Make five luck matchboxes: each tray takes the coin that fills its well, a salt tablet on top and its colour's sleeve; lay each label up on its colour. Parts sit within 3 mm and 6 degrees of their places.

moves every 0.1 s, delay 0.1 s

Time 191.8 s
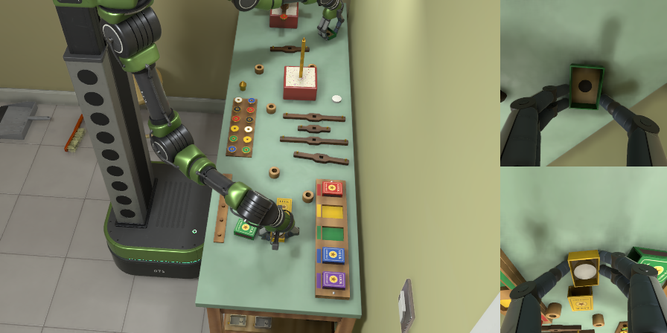C551 R525870484502597524400500507039t500473645i512529647m488528646e445817532 L587870733500600500581500558040t500530645i512472646m488473647e496792689

hold
Lt500490498i500508498m500509498
Lt500491498
hold
hold
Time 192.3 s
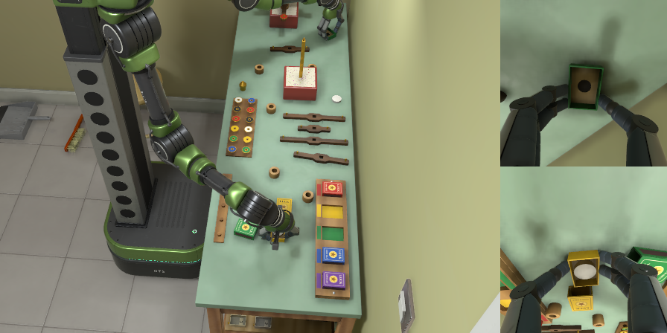C551 R525870484502597524400500507039t500473645i512528647m488528646e445817532 L587870733500600500581500558038t500528645i512472646m488473647e496792689

hold
hold
L499498500
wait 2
R499495500 L499486500
R499490500 L498475498
R499483500 L497470488
R499478500 L494471475
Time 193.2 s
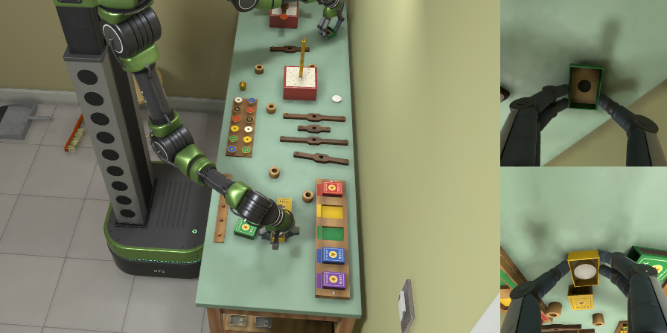C551 R525868484502597524400500507039t500473645i512528647m488528646e445817532 L587866733501600500581500558038t500528645i512472646m488473647e494794687

R499474499501500500500 L492472455500500501500
R499474499 L490471438
R499475499 L489472425
R499478500501500500500 L489474419
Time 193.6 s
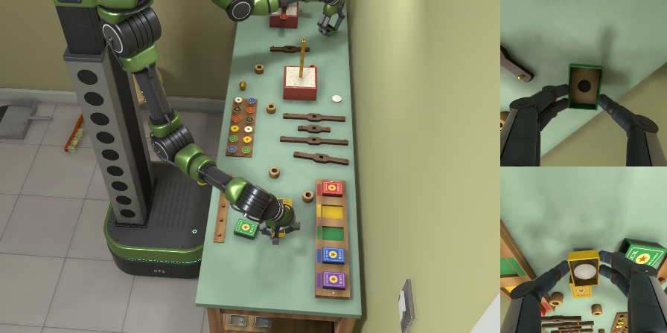C551 R525861484502597525400500507039t500473645i512528647m488528646e445817531 L585857719500600500581500558038t500528645i512472646m488473647e488802679

R500484500 L489476417
R500490500 L490478416499500501500
L491480416
L491482415500500502500
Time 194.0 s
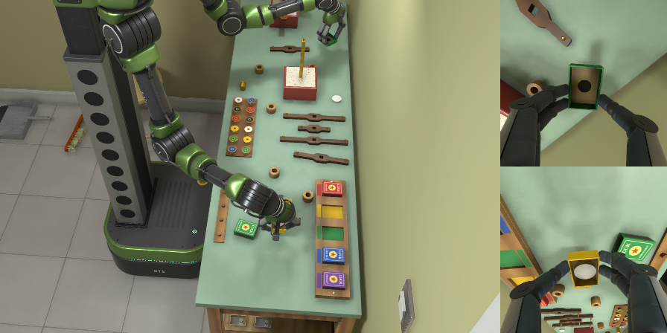C551 R525856484502597525400500507039t500473645i512528647m488528646e446817530 L582850693500600500581500558038t500528645i512472646m488473647e483807668

L492484415
L491485414
L490487414
L489489415
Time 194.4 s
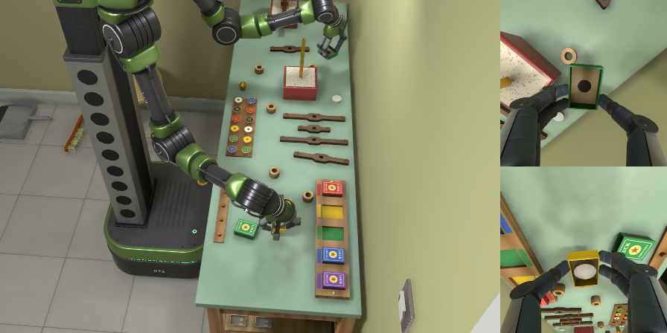C551 R526856484502597525400500507039t500473645i512528647m488528646e446817530 L579845667499600501581501558038t500528645i512472646m488473647e481808658

L486493415
L482497416
L475503418
L469509422499500499500
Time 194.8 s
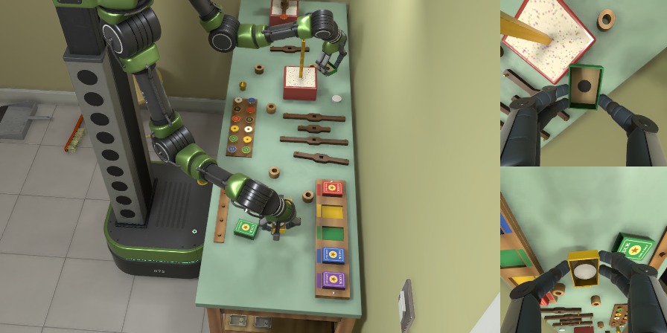C551 R526856483502597525400500507039t500473645i512528647m488528646e446817530 L575843640499600501581501558038t500528645i512472646m488473647e480808648

L462518430
L459525440
L463528455500500499500
L471525470
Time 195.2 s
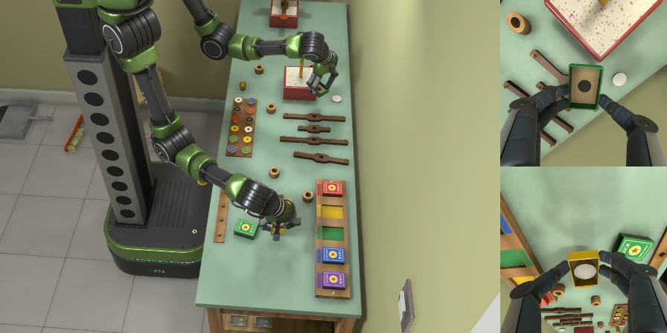C551 R525856483502597525400500507039t500473645i512528647m488528646e446817530 L563850616500600500581500559038t500528645i512472646m488473647e472811642

L482518483
hold
R499499501 L496503498499500500500
hold
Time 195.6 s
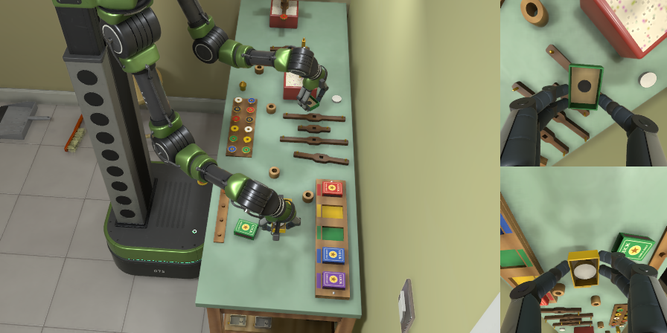C551 R525856483502597525400500507039t500473645i512528647m488528646e446817530 L558854612500600501581499559038t500528645i512472646m488473647e469812642

L499499501
hold
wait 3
R500498502 L500500502
hold
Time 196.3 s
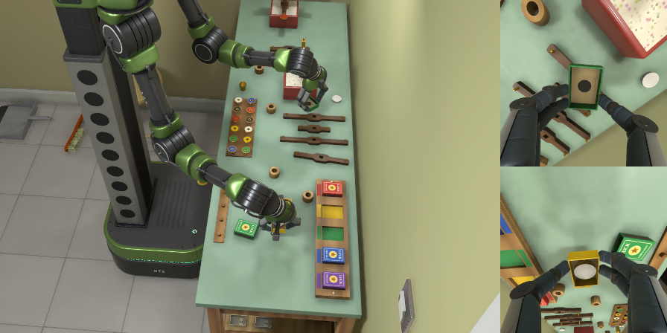C551 R525856483502597525400500507039t500473645i512528647m488528646e446817530 L558854612500600500581500559038t500528645i512472646m488473647e468812642

hold
hold
hold
B500498500
B500491500
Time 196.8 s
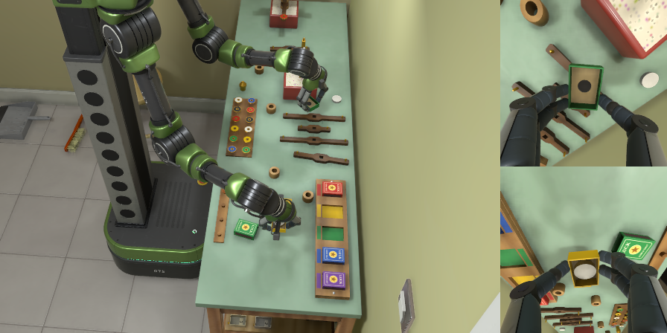C551 R526856484502597525400500507039t500473645i512528647m488528646e446817530 L559854612500600500581500559038t500528645i512472646m488473647e469812642

B500480500
B500469501
B500460501
B499452501
